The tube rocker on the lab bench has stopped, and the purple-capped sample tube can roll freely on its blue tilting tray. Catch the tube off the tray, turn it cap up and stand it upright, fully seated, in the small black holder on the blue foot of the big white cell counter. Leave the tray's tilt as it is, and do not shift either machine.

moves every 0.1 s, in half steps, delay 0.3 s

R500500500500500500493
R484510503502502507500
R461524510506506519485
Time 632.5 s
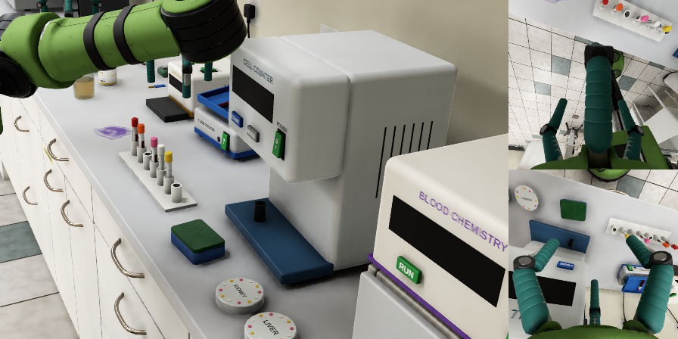C525 R469587525500600500404500529102e483543458 L405581588500600500596500471102e337536578

R426540519509512537500
R392554527511518554477
R368560535512522565500
R355562542514524572492
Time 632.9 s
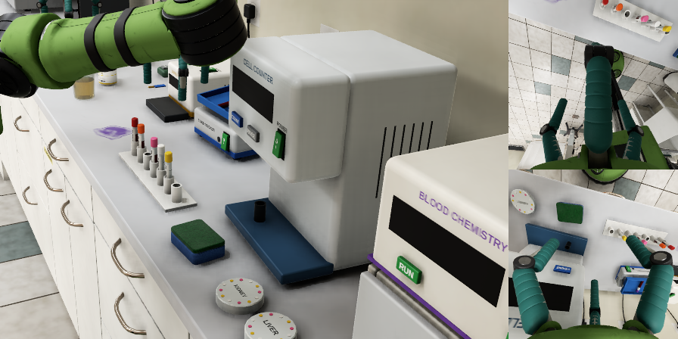C525 R466589526495600502405495530102e483544458 L405581588500600500596500471102e337536578

R353558547513526574500
R356554552512528576492
R364548558510530575500
R376542561510530577493
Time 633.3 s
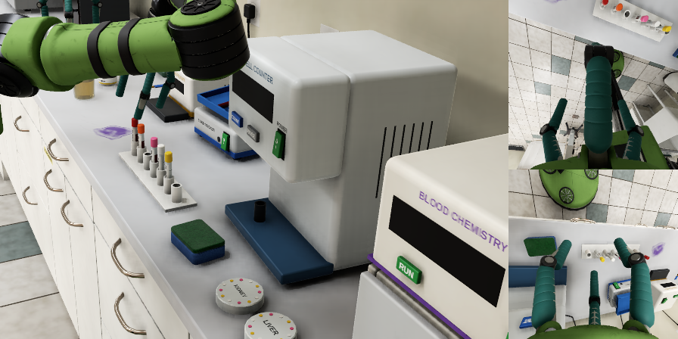C525 R446598531464593510415463538072e485549458 L405581588500600500596500471102e337536578

R392536569508532575500
R409532577508532575492
R430528588507536572500
R448524598505538571493
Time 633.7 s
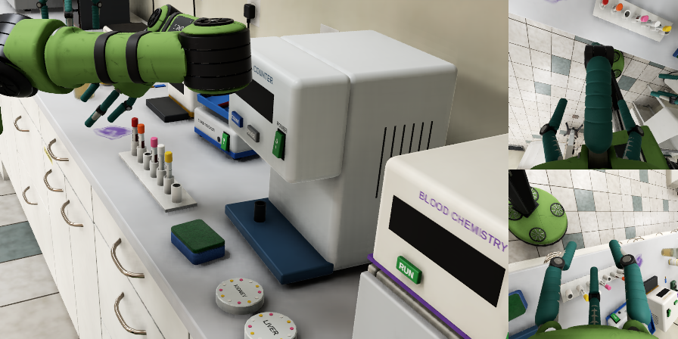C525 R426606540433571522443432546057e487555461 L405581588500600500596500471102e337536578

R470520608502542568500
R487514614501546566500
R504508618500552563500
R517502618499556559500e467622516
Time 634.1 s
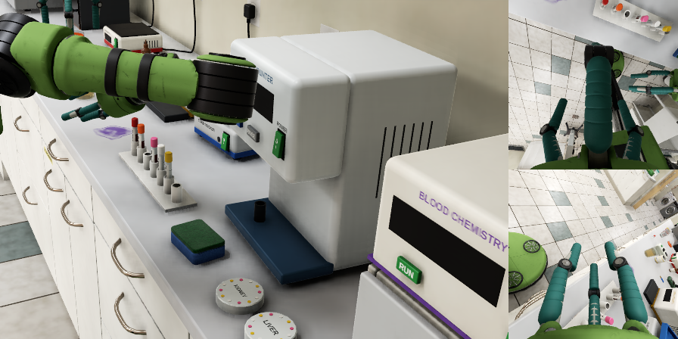C525 R414610553416540538482415550042e489568468 L405581588500600500596500471102e337536578

R530498616498560554500e454630504
R541494611497564552500e442632497
R550490608496568549500e436622497
R558488602495568547500e432612502
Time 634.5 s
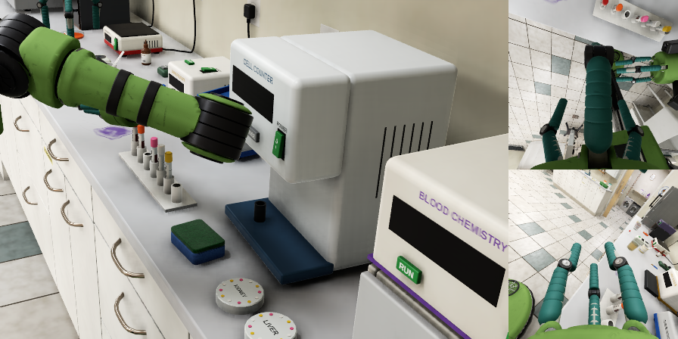C525 R414610571420512559524417550042e487585474 L405581588500600500596500471102e337536578

R564488598493570546500
R570488593491570545500
R575488589489570545500
R581490585487568544500
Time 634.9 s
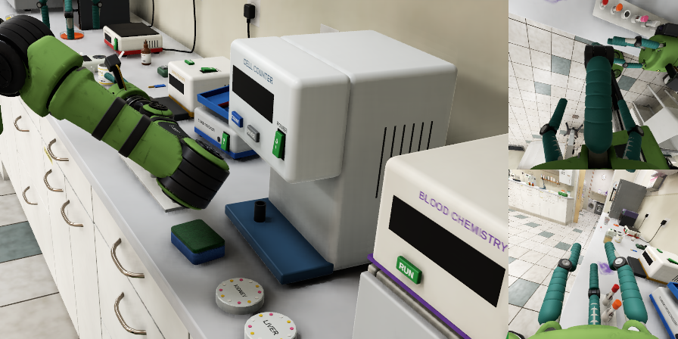C525 R421609587443496582559428537042e478604474 L405581588500600500596500471102e337536578

R585492579485568544500
R589496574483568545500
R590502571479566544500
R591506567476564545500
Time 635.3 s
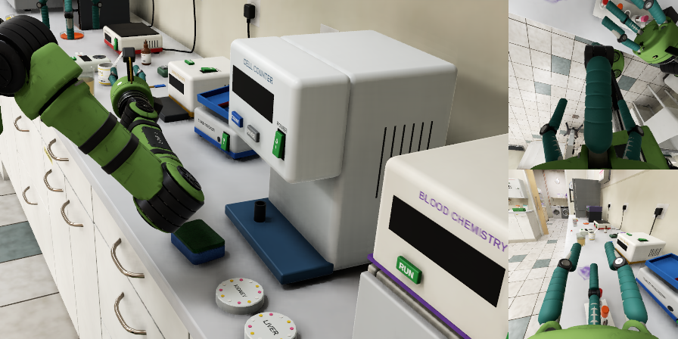C525 R432607601477491597584447515042e468617479 L405581588500600500596500471102e337536578

R593512563474562546500
R595514557471560547500
R596516554469558549500
R593516549466556550500
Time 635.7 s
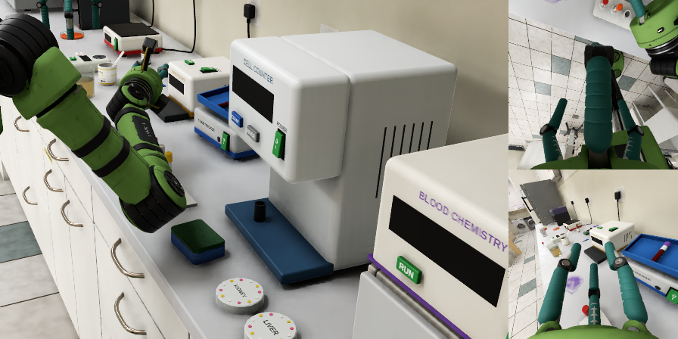C525 R446607612512501599594469489042e461623489 L405581588500600500596500471102e337536578

R589516543466552552500e462476612
R585516537463550553500e466464613
R578516533462546555500e470452612
R569516526460544556500e477438611
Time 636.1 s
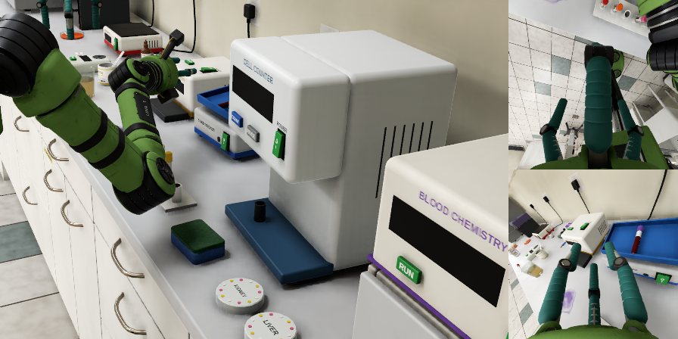C525 R460609620539523589592489463042e454624504 L405581588500600500596500471102e337536578

R563518521460540556500e481426606
R558518515458538555500e485414600
R554518508457538557500
R548520501459536558500
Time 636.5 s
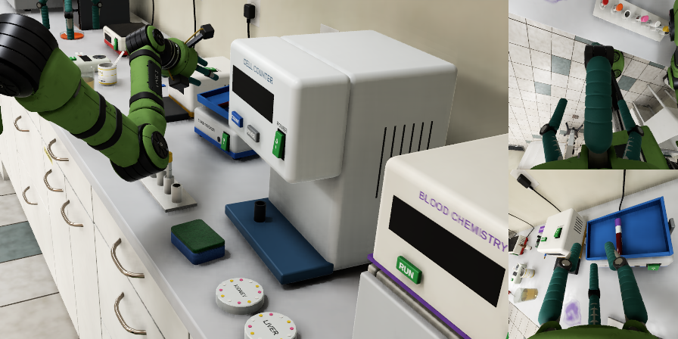C525 R473612625548552571581505442042e450618522 L405581588500600500596500471102e337536578

R537516496466530552500
R521512494475522538500
R511506493483514524500
hold
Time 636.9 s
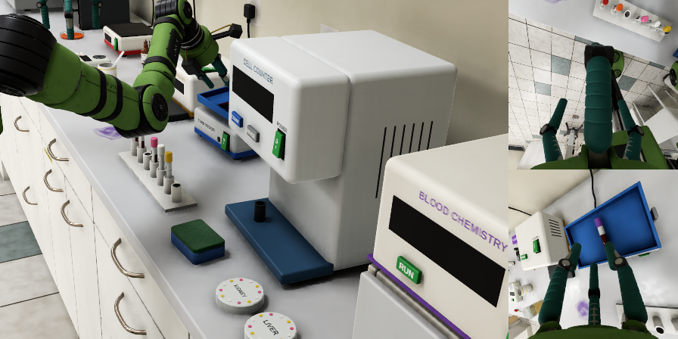C525 R481615627540579548565513425042e448604537 L405581588500600500596500471102e337536578

R501500496496504507500
hold
hold
hold
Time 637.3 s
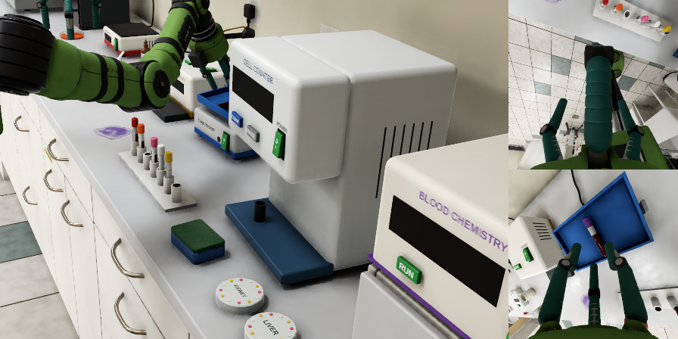C525 R483616626531587537557514419042e448594543 L405581588500600500596500471102e337536578

hold
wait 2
R504512506494498506487
R509526511487498513500
R511544516484498516500
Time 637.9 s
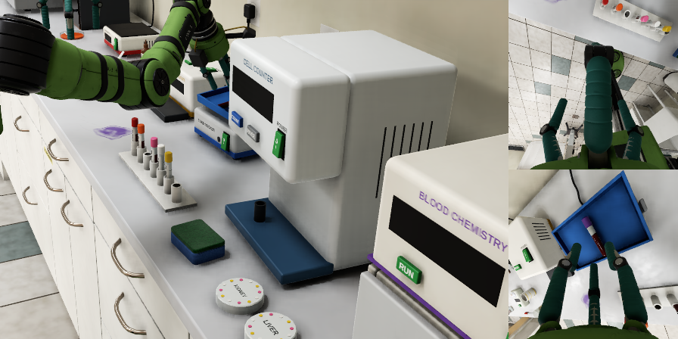C525 R483616626530588536556514418042e448593543 L405581588500600500596500471102e337536578

R511556516483498518500
R508554513
R506542508
R501528504
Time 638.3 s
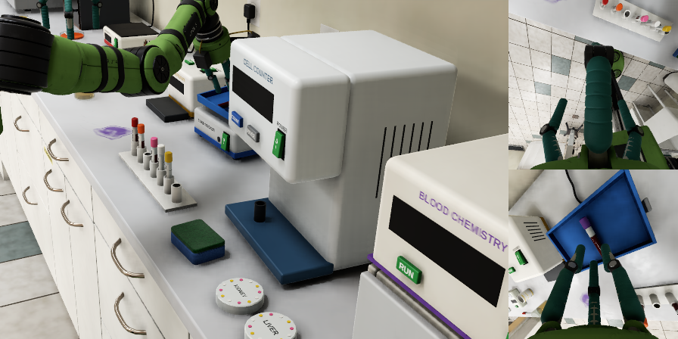C525 R484620628525592531556513418029e448587545 L405581588500600500596500471102e337536578

R501518503
R501510503
R501506503
hold
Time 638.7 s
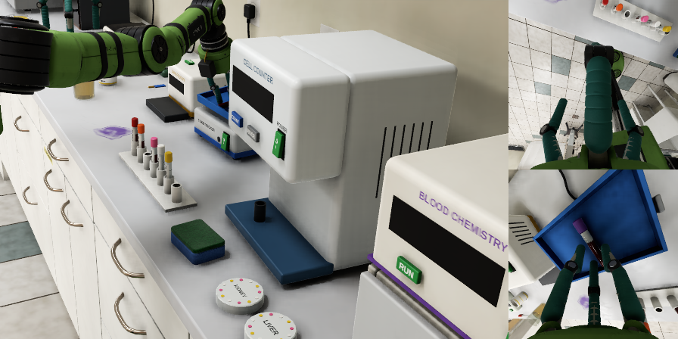C525 R485627629521594528556512418029e447579549 L405581588500600500596500471102e337536578

hold
hold
R500500500499500502471
hold
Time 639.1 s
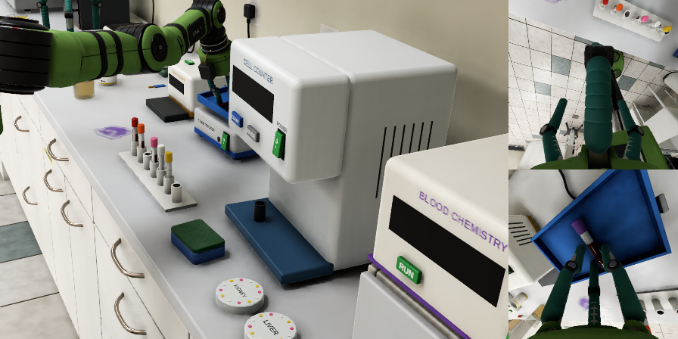C525 R485628630521594528556512418029e447578549 L405581588500600500596500471102e337536578

hold
R500502500500500500500
R500498500
R500494500
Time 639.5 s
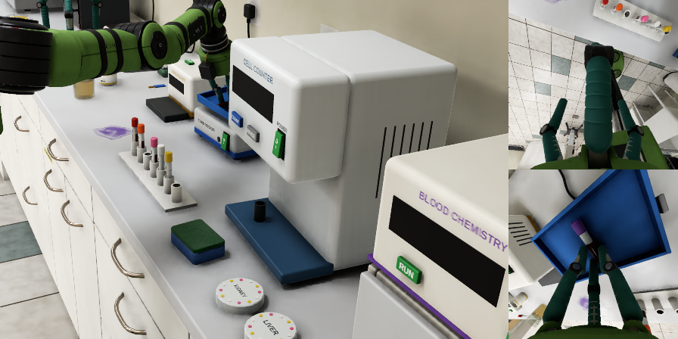C525 R485628629520594528556512418020e447577549 L405581588500600500596500471102e337536578

R502486501
R500474500
R499456497
R492434491
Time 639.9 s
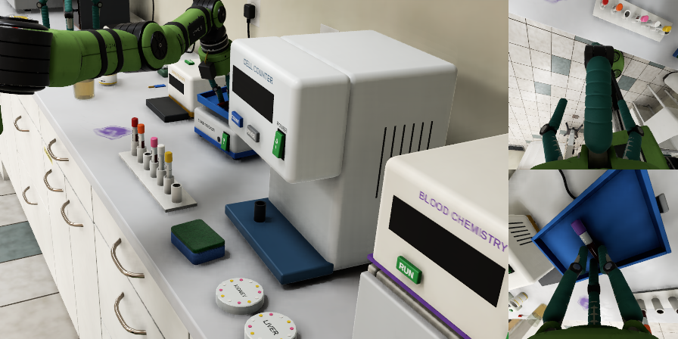C525 R485628630520594528556512418019e447577549 L405581588500600500596500471102e337536578

R488426485
R490444486
hold
hold
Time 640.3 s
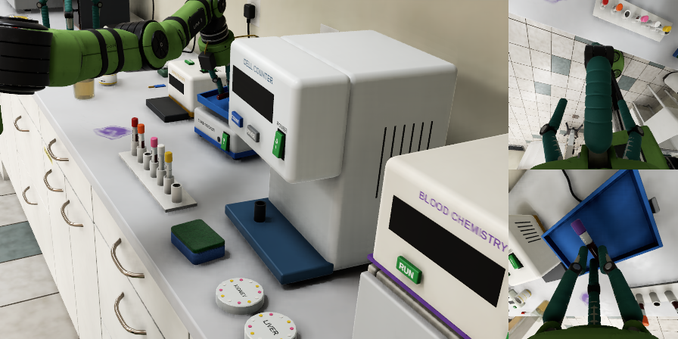C525 R485621629521594528556512418019e447577549 L405581588500600500596500471102e337536578

hold
hold
hold
R504498476503504499500
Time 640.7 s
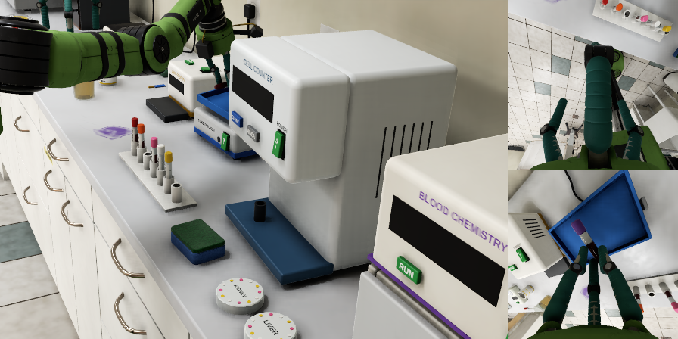C525 R484616628520594528556512418019e448578548 L405581588500600500596500471102e337536578

R511496449505508497500
R519498413510514497500
R526502386512518496500
R528514368511524498500e528628410
R528530360511528499500e520620403
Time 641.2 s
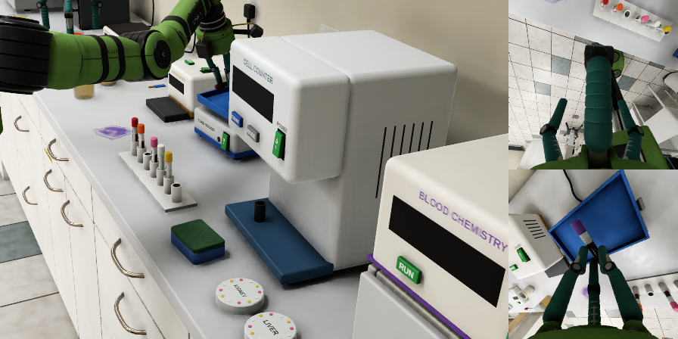C525 R484615625521593529555513417019e449583546 L405581588500600500596500471102e337536578

R527554364508532503500e509608404
R526578374504534508500e502594408
R523604394496536513500
R519624413487538519500
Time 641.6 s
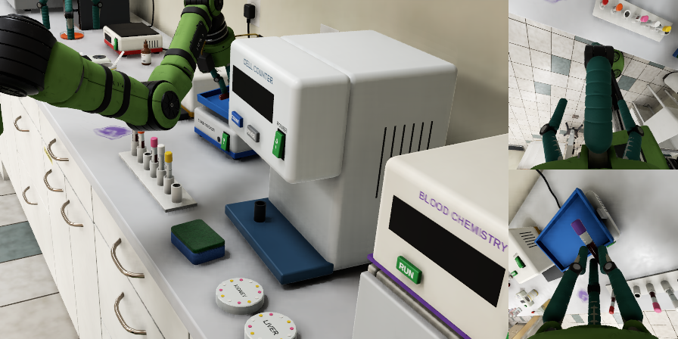C525 R488616608526591533546518413019e454603534 L406581588500600500596500471102e337536578

R512638439482534521500
R506644458480530521500
R500622475483520518500
R498588487
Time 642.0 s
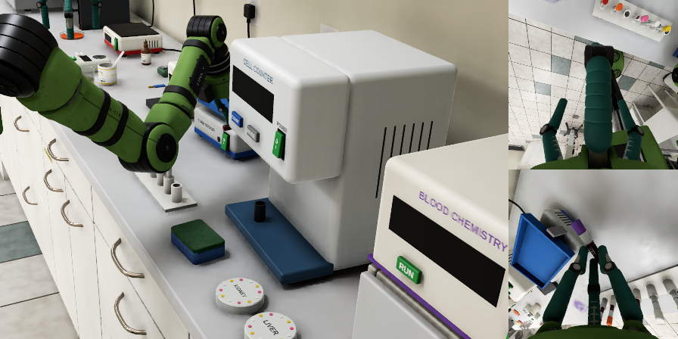C525 R492630590527592528528520406019e453616521 L405581588500600500596500471102e337536578

R500552494
R499528497497502501500
R501514498e491506501
R500508500500500500510e492504504
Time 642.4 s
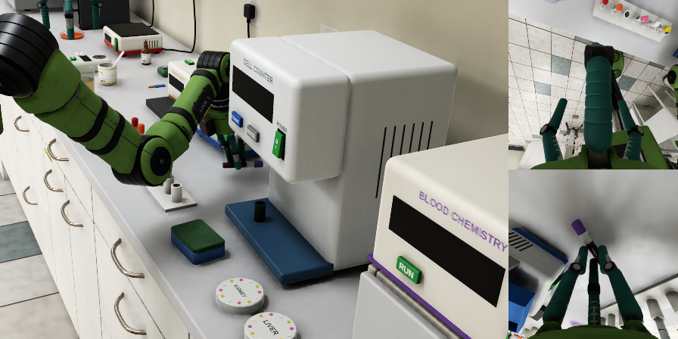C525 R493648585521596517514514402019e451619517 L405581588500600500596500471102e337536578

R500504500500500500500
hold
hold
hold
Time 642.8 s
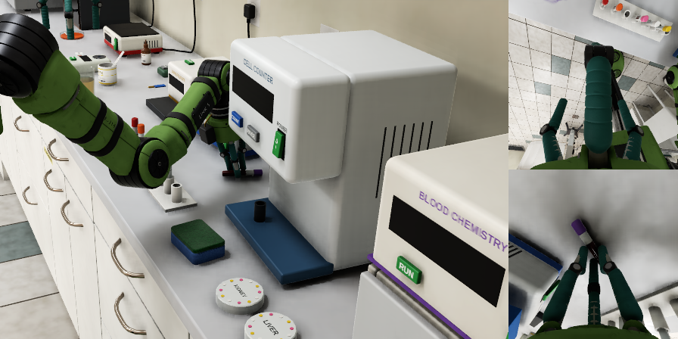C525 R492653584520597515513512402019e450620517 L405581588500600500596500471102e337536578

hold
R496488499500500500504
R495474496499504502513
R494460494501526509500
R496456492500554519500
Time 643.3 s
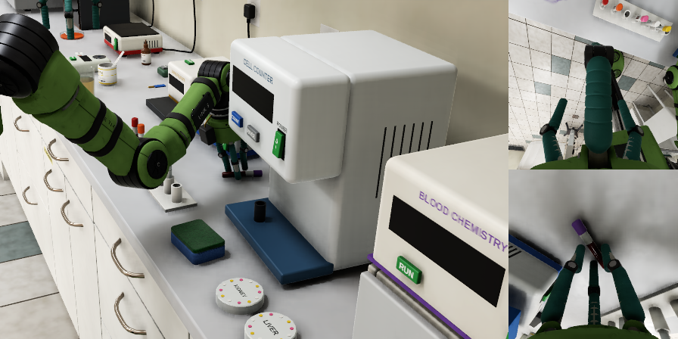C525 R493653584520597515513513402029e450620517 L405581588500600500596500471102e337536578

R503462492499586527500
R512472496497608533500
R526484498495620532500
R534492501492618531500
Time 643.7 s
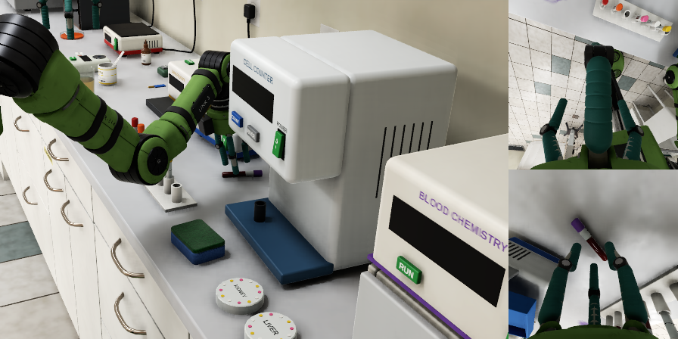C525 R492648583517598513497513401042e450619519 L405581588500600500596500471102e337536578

R535498501492600525500
R531500502492574516500
R523502501495548509500
R515500501497526503500
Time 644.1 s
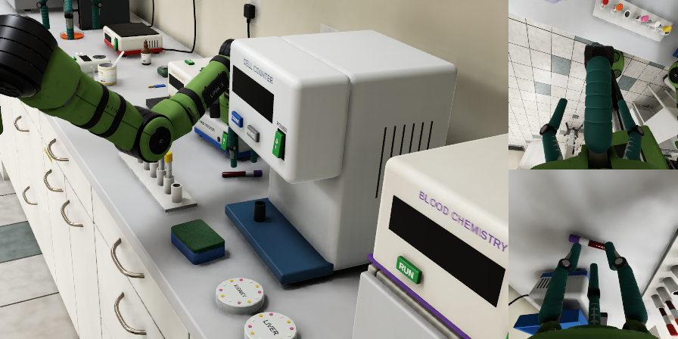C525 R496645583504600503439505421042e451611528 L405581588500600500596500471102e337536578

R508500501
hold
R502500501500502500500
hold
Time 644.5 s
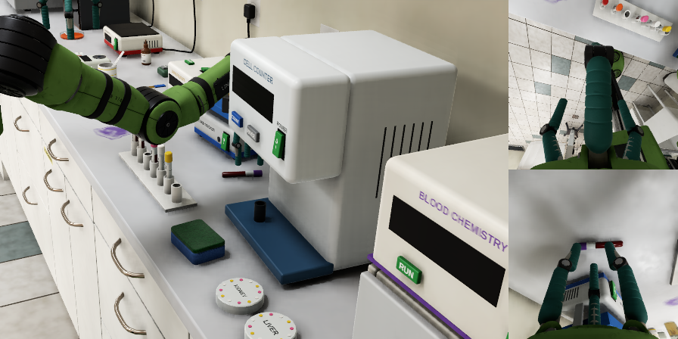C525 R499645583499600500420499440042e454604533 L405581588500600500596500471102e337536578

hold
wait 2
R500522500
R500544500
R498552499
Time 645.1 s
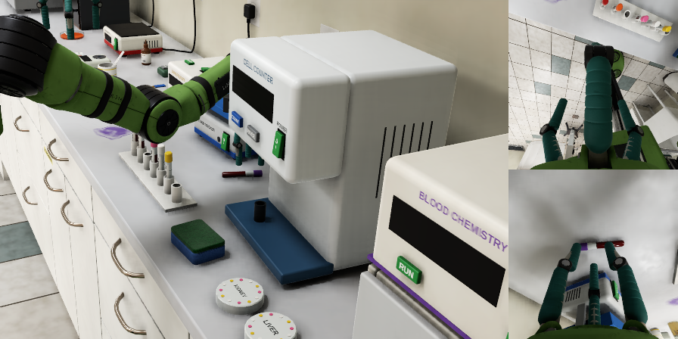C525 R499645583499600500419499441042e454603533 L405581588500600500596500471102e337536578

R500544500
R500528500
R500516500
R500508500
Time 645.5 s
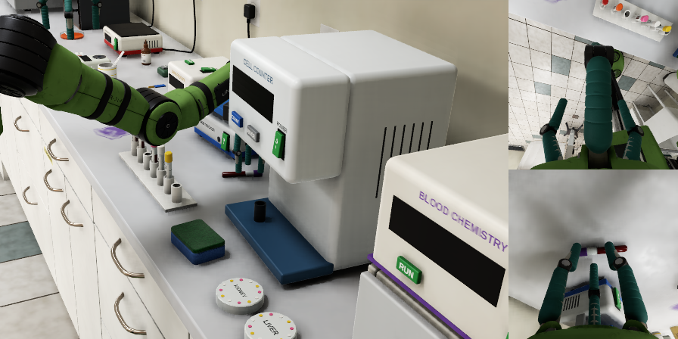C525 R499651583499600500419499441042e454604532 L405581588500600500596500471102e337536578

R500506500
hold
R500502500
hold
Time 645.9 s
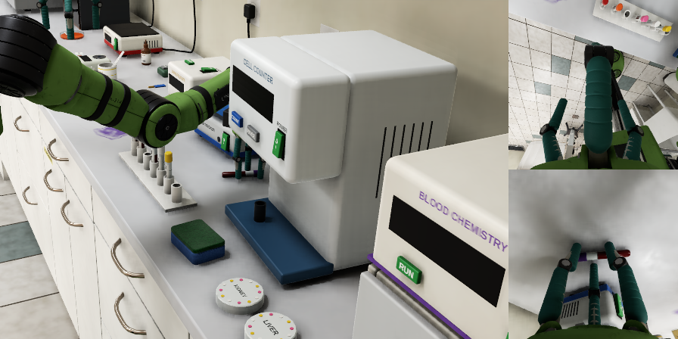C525 R499654583499600500419499441042e454605532 L405581588500600500596500471102e337536578

R500500500500500500460
R500500500500500500460
R500500500500500500460
hold
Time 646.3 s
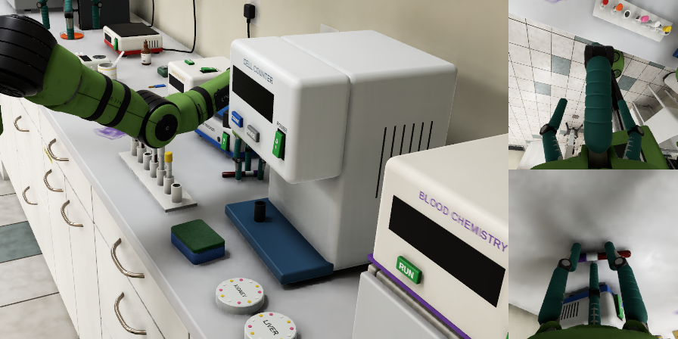C525 R499654583499600500419499441042e454605532 L405581588500600500596500471102e337536578

R500498500
R500494500
R500486500
R500472500
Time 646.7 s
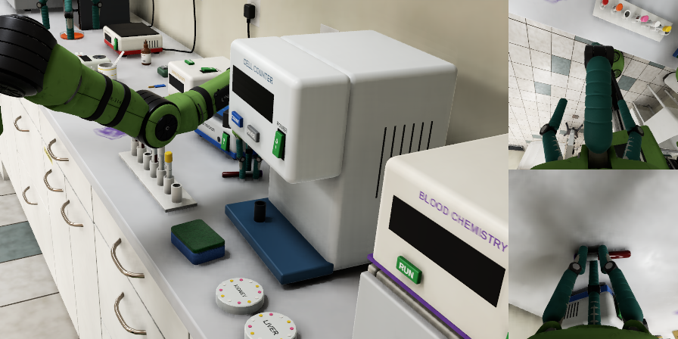C525 R499654583499600500419499441021e454605532 L405581588500600500596500471102e337536578

R500458500
R500450500
R500450500e498484512
R500462500
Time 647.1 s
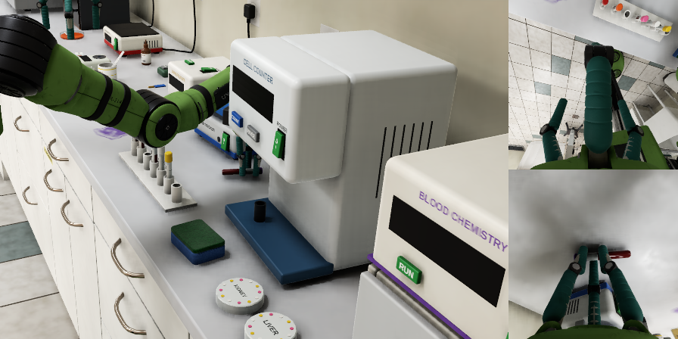C525 R499652583499600500419499441021e454605532 L405581588500600500596500471102e337536578

hold
hold
hold
hold
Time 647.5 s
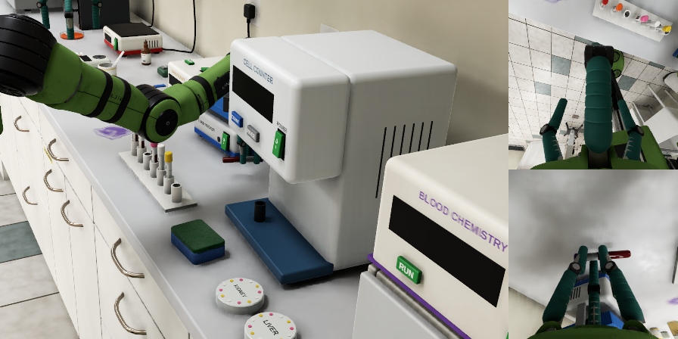C525 R499645583499600500419499441021e454603533 L405581588500600500596500471102e337536578

R501500504509504492500
R499498510520506484500
R494494511534512469500
R486488504544516458500
R475480485546522450500
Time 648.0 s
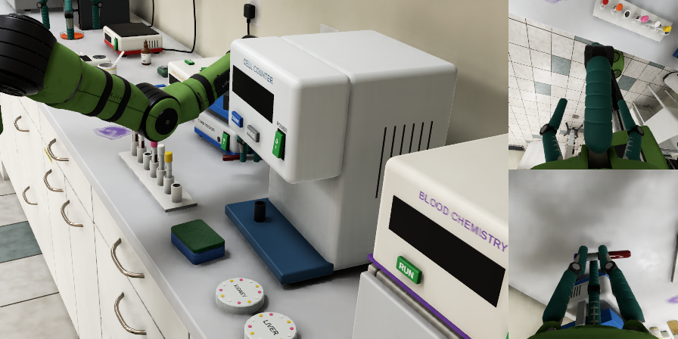C525 R499644583499600500419499441021e453603534 L405581588500600500596500471102e337536578

R463470460544526445500
R450458430537530441500
R440448404527532438500
R436444377514532433500e396580378
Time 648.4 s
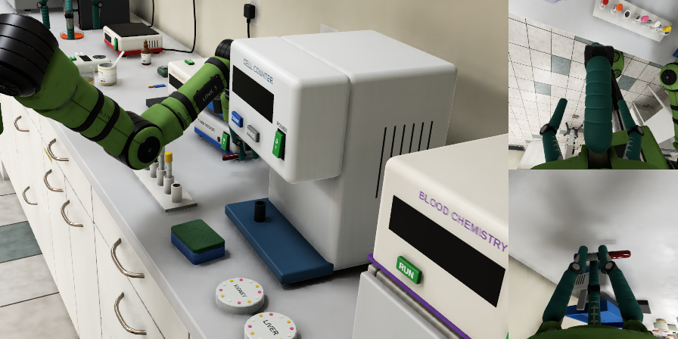C525 R498643584519596519417526450020e444617527 L406581588500600500596500471102e337536578

R440444359502530431500
R453450351490526431500
R468456352477522431500
R485464362468518432500
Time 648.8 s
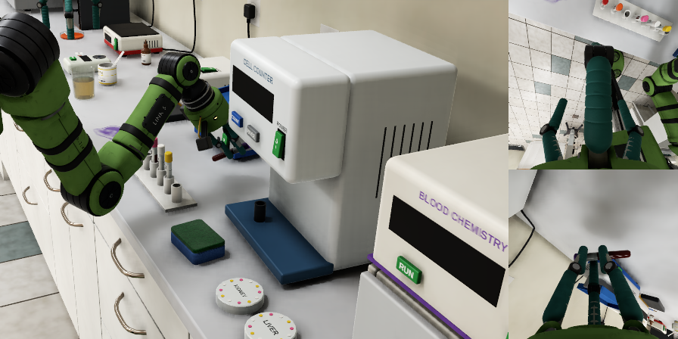C525 R490636572552580529425559470020e428632511 L405581588500600500596500471102e337536578

R500470375459516433500
R516478391457516435500
R523482407454516436500
R531488420452516435500
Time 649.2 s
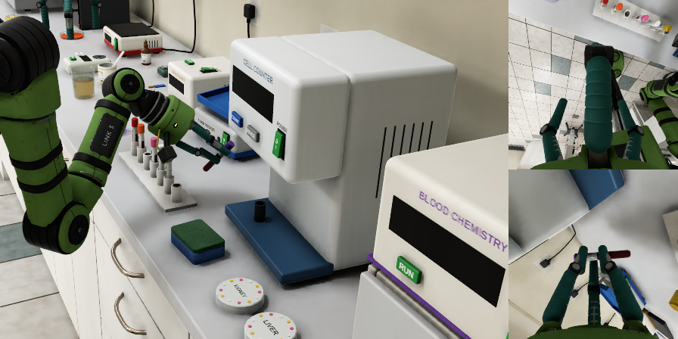C525 R484629550580558515447580472020e419639490 L405581588500600500596500471102e337536578

R534490431453514440500
R528494448462510451500
R520496465474508466500
R511498480486504480500
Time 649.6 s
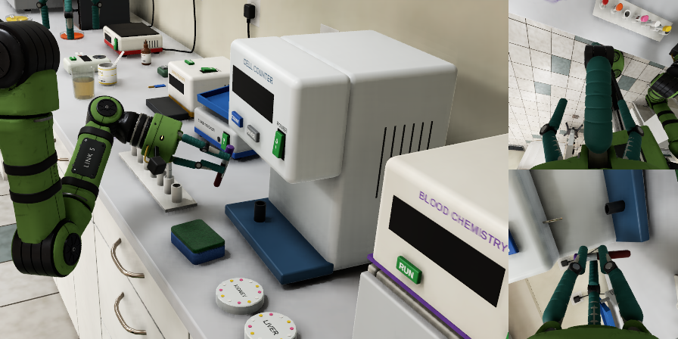C525 R487626534596529497473585456020e421639473 L405581588500600500596500471102e337536578

R506498489493502489500
hold
hold
hold
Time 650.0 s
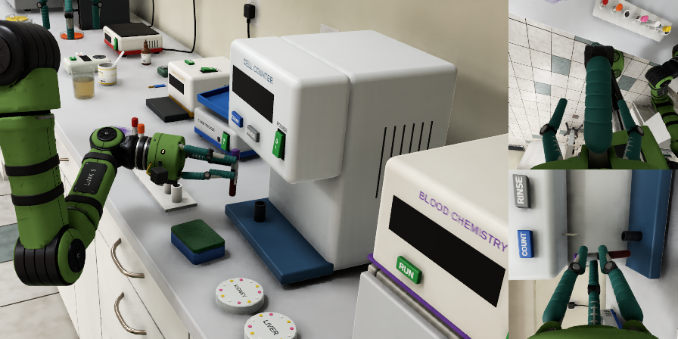C525 R490625527599506489489581442020e424637466 L406581588500600500596500471102e337536578

hold
hold
hold
hold
R513500498
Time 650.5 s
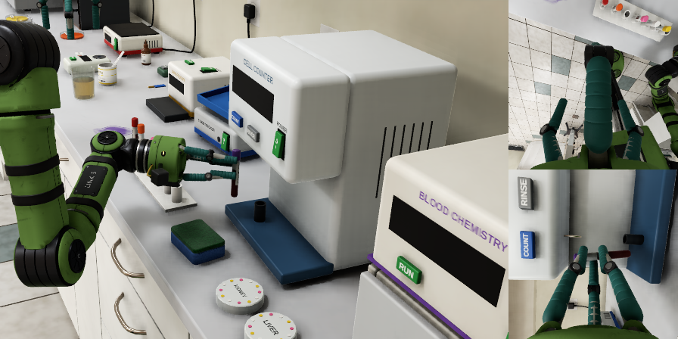C525 R491625526599503489491580441020e425637465 L405581588500600500596500471102e337536578

R529502495
R549504491
R562504491
R558506492
R546506495
R529504495
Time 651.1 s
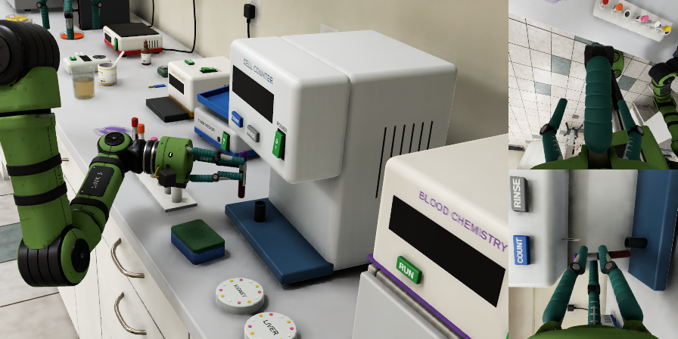C525 R495625526599503489491580441020e426636464 L405581588500600500596500471102e337536578

R518504498
R509506499
R504510499
R503514499
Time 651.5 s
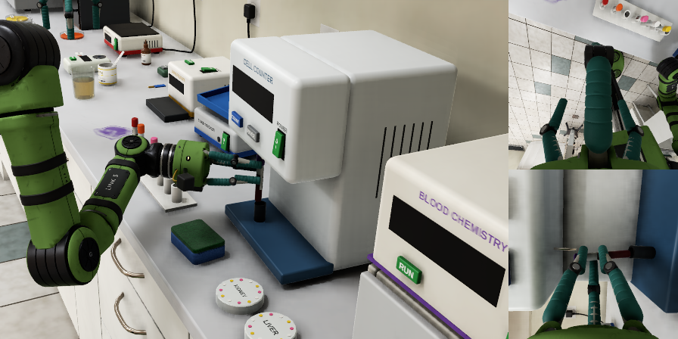C525 R502626525599503489491580441020e430636464 L405581588500600500596500471102e337536578

R501516496504500499500
R499520491513500498500e498498489
R498524489522500497500e494498485
R498528489524500498500
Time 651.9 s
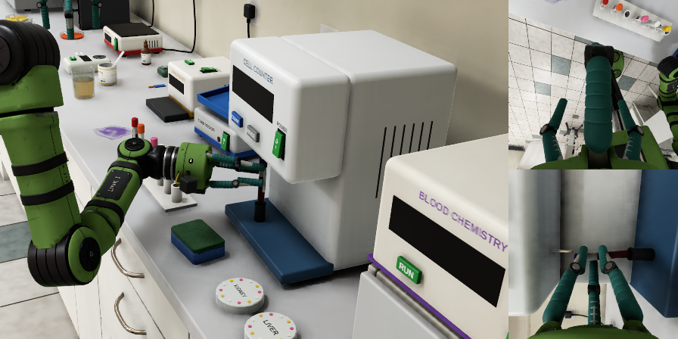C525 R503627524599503489491580441020e431635463 L405581588500600500596500471102e337536578

R499532489522500497500
R498532493515500499500
R499528496
R499520497
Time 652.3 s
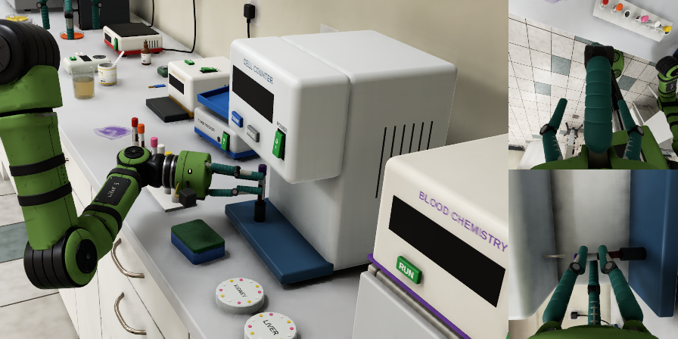C525 R503631523599503489492586450020e430635462 L405581588500600500596500471102e337536578

R500514500
hold
hold
R500502500
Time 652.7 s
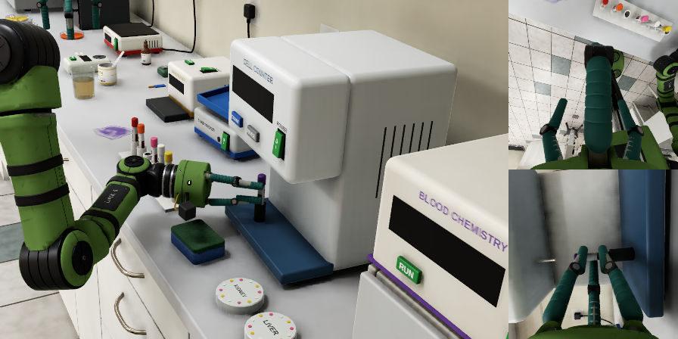C525 R503635522599503489492588454020e429635461 L405581588500600500596500471102e337536578

hold
hold
R500502500500500500510
R500502500500500500506
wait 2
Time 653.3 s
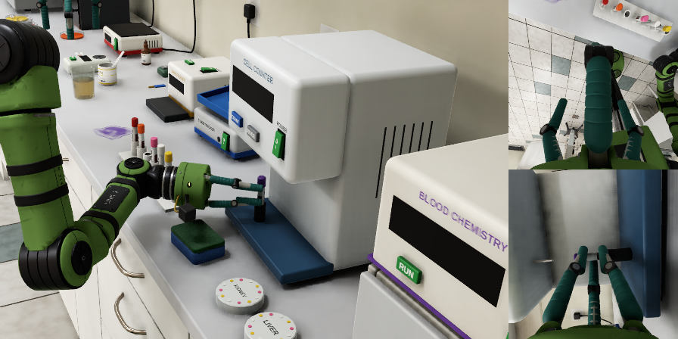C525 R503636522599503489492588454021e428635461 L405581588500600500596500471102e337536578

R500500500500500500506
R496496501
R489494501
R474492502
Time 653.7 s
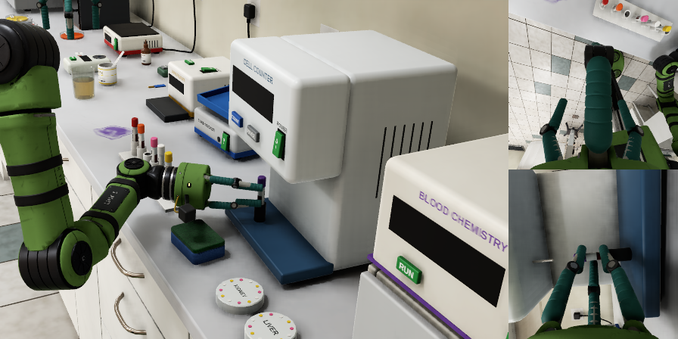C525 R503636522599503489492588454026e428635460 L405581588500600500596500471102e337536578

R458486505499500502503
R439478507
R425468508500500500508
R419458508
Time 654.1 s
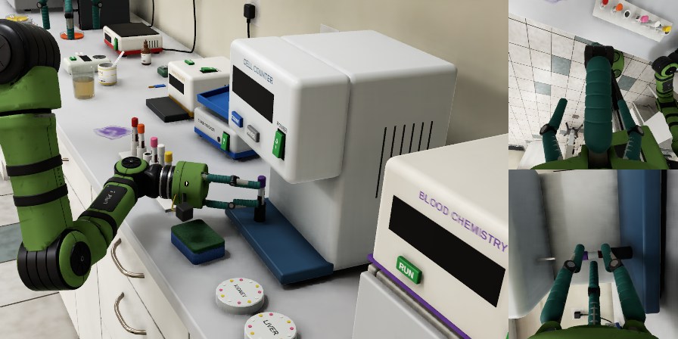C525 R502635522599503489493588454032e428635460 L406581588500600500596500471102e337536578

R419452508500500500507
R428454507
R443460506e475504511
R463474502e487502508
